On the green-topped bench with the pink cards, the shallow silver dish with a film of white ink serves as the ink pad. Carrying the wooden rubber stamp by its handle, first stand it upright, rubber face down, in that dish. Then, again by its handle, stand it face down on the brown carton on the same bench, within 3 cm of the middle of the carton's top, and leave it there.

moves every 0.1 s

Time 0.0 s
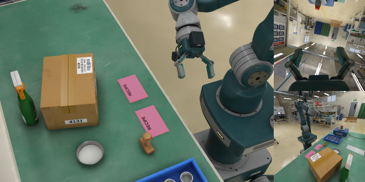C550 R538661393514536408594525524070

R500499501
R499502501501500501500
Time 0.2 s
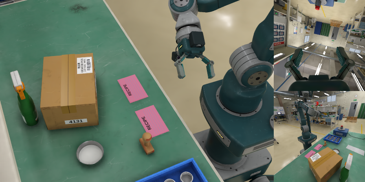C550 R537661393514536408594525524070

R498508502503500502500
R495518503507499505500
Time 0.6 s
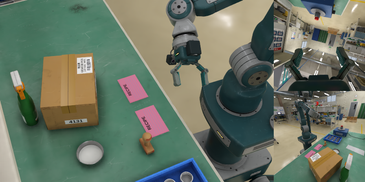C550 R535672394512549413591530529070

R490547509519495514500
R490549512520493516500
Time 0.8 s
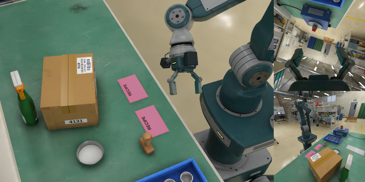C550 R533683396509562422585536538070

R490547514520491516500
R491543516519489516500
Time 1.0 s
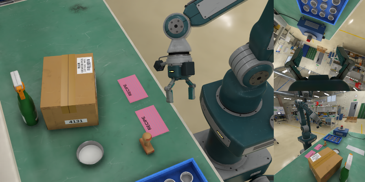C550 R531690398507570429580539546070

R491540516519488517500
R492536516518487517500
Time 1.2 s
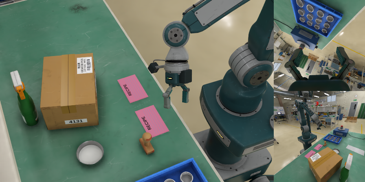C550 R529702402502582443567541562070

R492533515517486516500
R491529515516484515500
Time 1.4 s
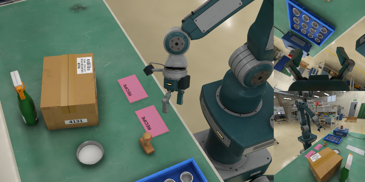C550 R527709405498588453554540574070

R491527514515483515500
R492524513514482515500
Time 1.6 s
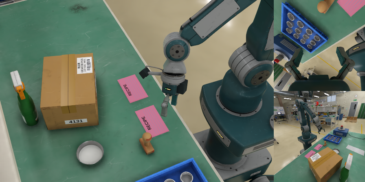C550 R525715408494592462539537584070

R492522512514481514500
R492520510513481514500
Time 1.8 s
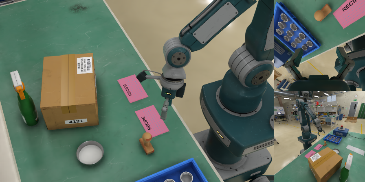C550 R523720410489595470523532592070

R491518508512480514500
R492516507511480513500
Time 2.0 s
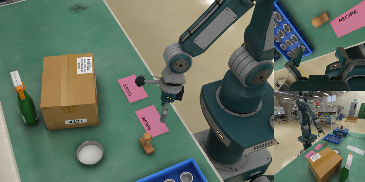C550 R521724412483596476505525597070

R492514505511479512500
R493512502510478512500
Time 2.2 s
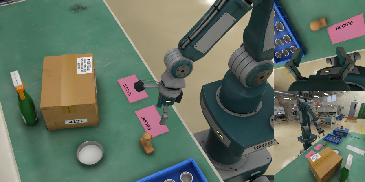C550 R519727413478596480487517598070

R493512500509478512500
R495510499508480511500
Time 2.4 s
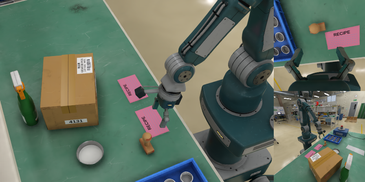C550 R517730412473595482470509595070

R496508499507483509500
R497504499504487507500
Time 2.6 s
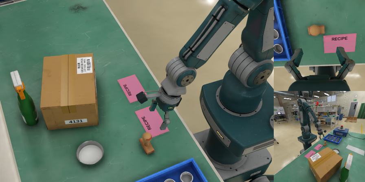C550 R517732412469594483459503591070

R499502499502491504500
R500500500501496502500
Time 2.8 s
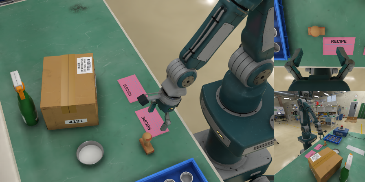C550 R516732411468593482453501588070

R500500501501499501500
R500499501
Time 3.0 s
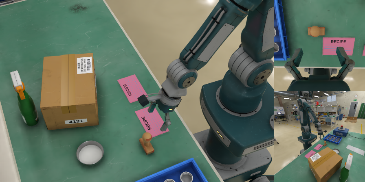C550 R516733411467593483453500588070

hold
hold
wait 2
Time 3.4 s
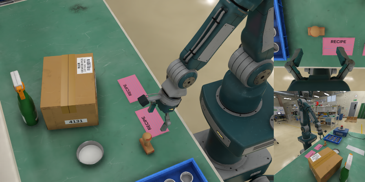C550 R516732411467593483453500588070

R500497502
hold
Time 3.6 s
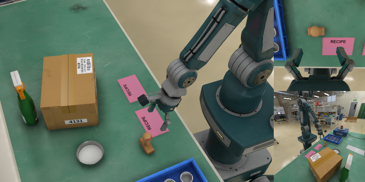C550 R516732412467593483453500588070

hold
R500500500
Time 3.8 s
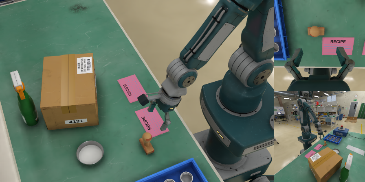C550 R516732412467593483453500588070

R497505497
R494511494500499500500
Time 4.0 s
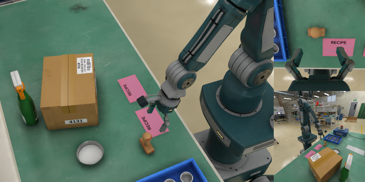C550 R515734410467593483453500588070

R489519490
R487524487499499500500
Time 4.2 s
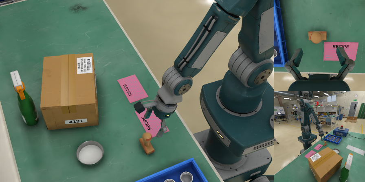C550 R513739408467593483453500588070

R488524488499498500500
R490521492
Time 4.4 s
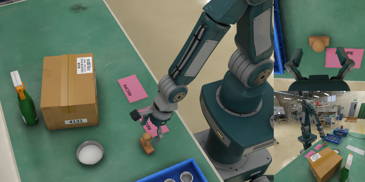C550 R510744405468593482451500587070

R493516495
R496511498
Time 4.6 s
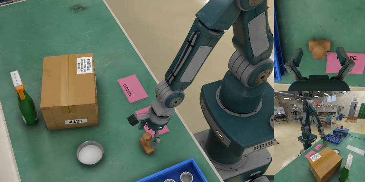C550 R509748404468593482451500587070

R498505500
hold
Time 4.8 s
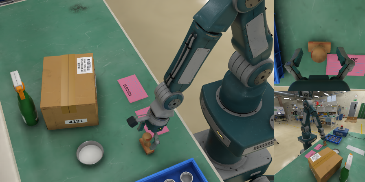C550 R508749404468593482451500587070

hold
hold
R501498501500499500460
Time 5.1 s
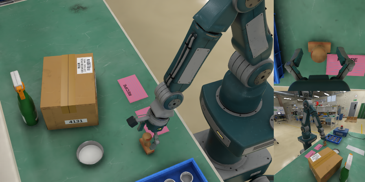C550 R508749404468593482451500587070

R501498501500499500460
R501499501500500500460
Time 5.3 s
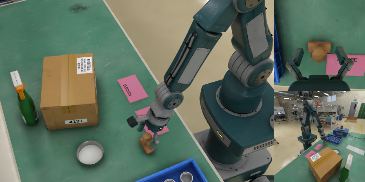C550 R508748404468593482451500587062

R500499501500500500460
hold
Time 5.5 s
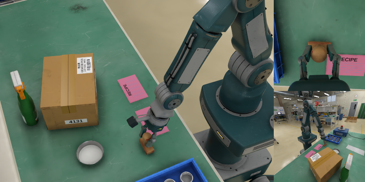C550 R508749404468593482451500587030

R501499501
R500495500
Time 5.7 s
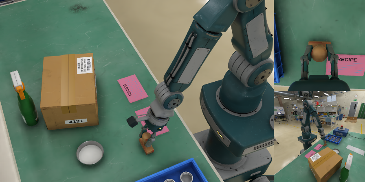C550 R508748404468593482451500587029

R500488500
R494481500500501500500
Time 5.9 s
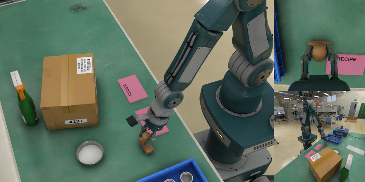C550 R508746404468593482450500587029

R484476498500502500490
R472478496500502500500
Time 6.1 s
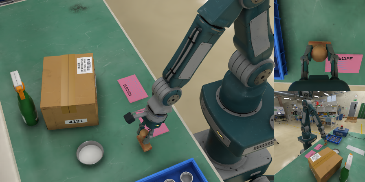C550 R505742403468593482452500587029

R461482494500502500500
R455487493500503500500
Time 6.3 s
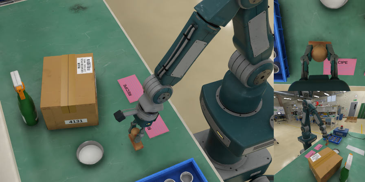C550 R497738402468593483453500588029

R453491493500504500500
R453494492500504501500
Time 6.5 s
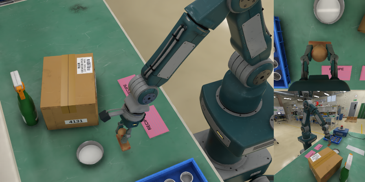C550 R486736400468593484455500589029

R453497492500503501500
R456500493499502501500
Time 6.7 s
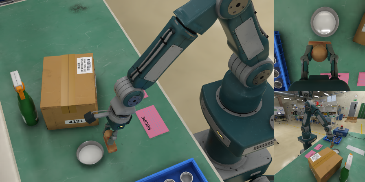C550 R476736397467593485457500591029

R462503494499502501500
R471504496
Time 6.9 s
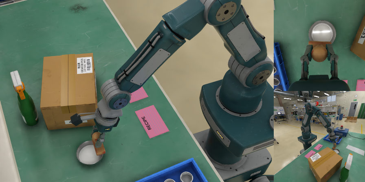C550 R468737396467593485459500591029

R482505498500501501500
R491505499
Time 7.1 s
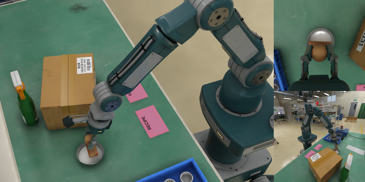C550 R463738395466593485459500591029

R497502500500500500500
hold
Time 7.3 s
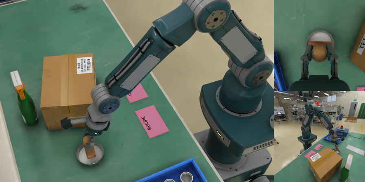C550 R462739395466593485460500591029

hold
hold
hold
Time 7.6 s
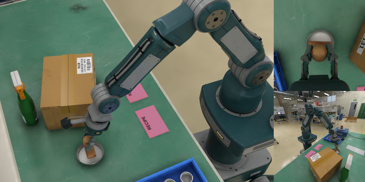C550 R462739395466593485460500591029

R500505502
R500512502
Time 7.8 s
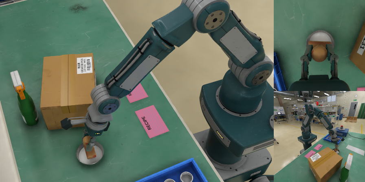C550 R462741395466593485460500591029

R501514502
R501512501
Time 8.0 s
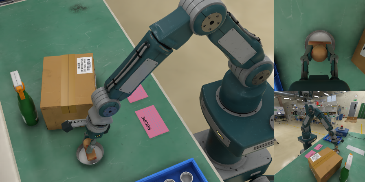C550 R462744395466593485460500591029

R501510501
R501508501
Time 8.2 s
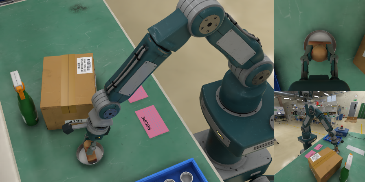C550 R462747395466593485460500591029

R501503501
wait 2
R500499501500500500540
R500499501500500500540
R500499501500500500540
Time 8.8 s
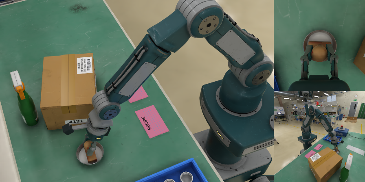C550 R462747395466593485459500591029

R501499501500500500540
R501499501500500500540
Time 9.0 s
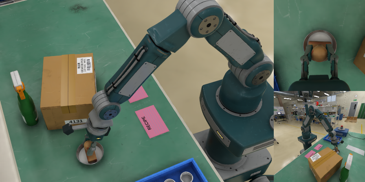C550 R462747395466593485459500591032

R501499501500500500540
R500499501500500500533
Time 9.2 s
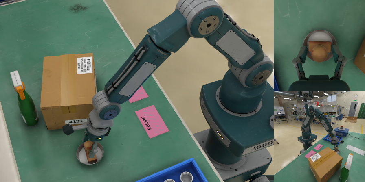C550 R462748395466593485459500591061

hold
hold
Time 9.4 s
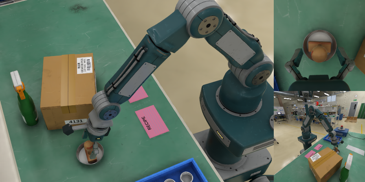C550 R462748395466593485459500591070

hold
hold
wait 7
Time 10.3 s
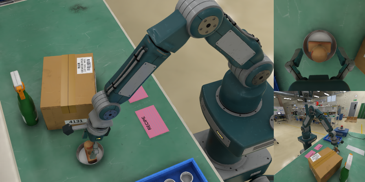C550 R462748395466593485459500591070

R501498501500500500460
R501498501500500500460
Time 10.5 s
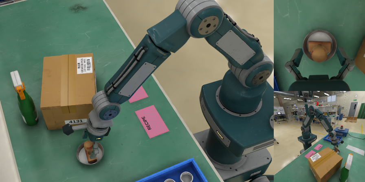C550 R462748395466593485460500591068

R501498500500500500460
R500499500500500500460
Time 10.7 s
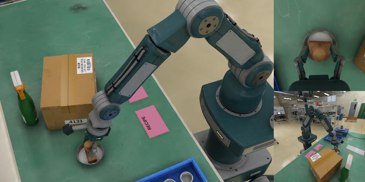C550 R462748395466593485459500591038

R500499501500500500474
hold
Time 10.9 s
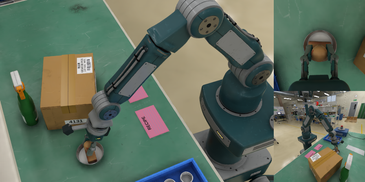C550 R462747395466593485459500591029

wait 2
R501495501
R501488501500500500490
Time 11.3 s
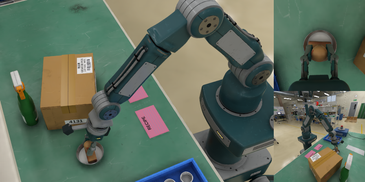C550 R462747395466593485459500591029

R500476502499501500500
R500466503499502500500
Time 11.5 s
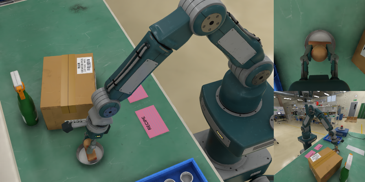C550 R462743395466593485460500592030

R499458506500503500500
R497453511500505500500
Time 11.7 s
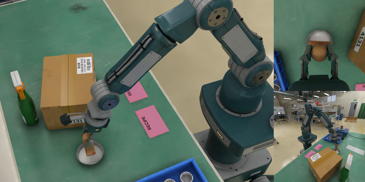C550 R462734396466593486462500592031

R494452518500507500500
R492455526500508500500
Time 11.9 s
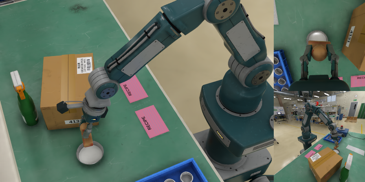C550 R460724399465593487467500594031

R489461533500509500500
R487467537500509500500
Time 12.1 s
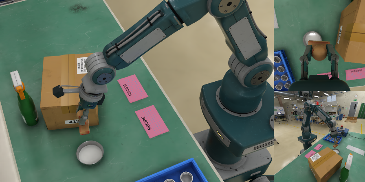C550 R458716406464593489473501596031

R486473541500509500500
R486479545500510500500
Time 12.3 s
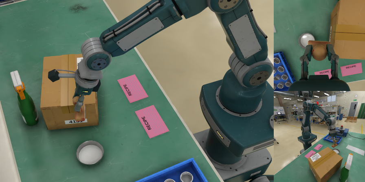C550 R455710414464593492479501598030

R485484547501510500500
R483488548501509501500
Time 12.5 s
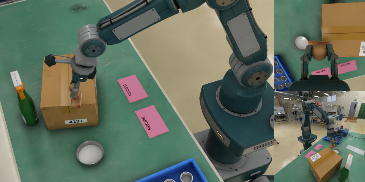C550 R451706424463593495487500599029

R483493548500508501500
R484497548500508500500
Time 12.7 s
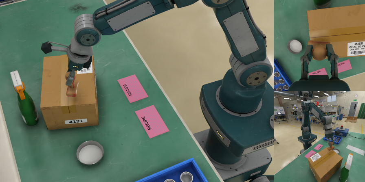C550 R447705434463593497493501600029

R485502546500507500500
R487505540500505500500
